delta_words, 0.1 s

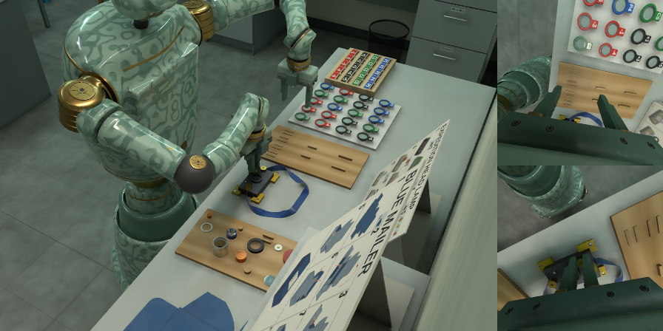R 0 1008 1085, 0 100 0, 66 0 75, 12. L 131 897 1263, 0 100 0, 86 0 -50, 68. Base. Camera 1049, -1 68 73, 100 2 0

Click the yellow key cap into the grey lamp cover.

R left 1 down 3 close 6 L right 0 B500500500
